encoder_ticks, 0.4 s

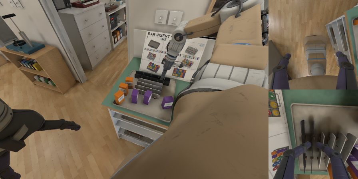R joints -11 107 -20 91 -49 17 -13, 283 -613 77, 13 5 -99, -34 94 0, 12, tips 0 -14 146, 0 14 147. L joints 126 -3 -89 103 -80 33 -71, 282 24 265, 0 0 -100, 0 -100 0, 126, tips 0 75 146, 0 -74 147. Torso joints 459. Base. Head -50 48. Camera 74 -64 566, 43 -51 -75, -77 -64 0
1922,3260,1824,3088,1496,2244,1901,12,0,-14,146,0,14,147,3479,2016,1032,3218,1134,2420,1236,126,0,75,146,0,-74,147,459,0,0,2048,1479,2594

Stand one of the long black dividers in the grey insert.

1837,3225,1887,3064,1512,2216,1888,12,0,-14,146,0,14,146,3479,2016,1032,3218,1134,2420,1237,126,0,75,146,0,-74,147,459,0,0,2048,1480,2594
